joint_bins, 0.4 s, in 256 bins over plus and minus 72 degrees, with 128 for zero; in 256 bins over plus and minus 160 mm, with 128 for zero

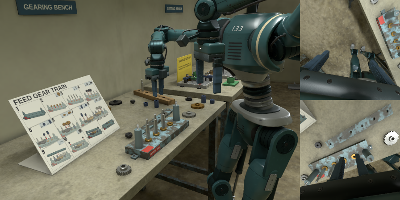R joints 96 43 -99 118 -90 84 -48, 389 -146 177, 1 -2 -100, -84 -55 0, 30. L joints -14 129 26 129 -55 73 -132, 324 261 307, 0 0 -100, 0 -100 0, 110. Torso joints 485. Base. Camera 618 923 492, -17 -94 -30, -98 19 -6

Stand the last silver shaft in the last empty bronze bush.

130 157 125 134 123 130 107 69 128 128 128 128 128 128 128 255 128 128 128 128
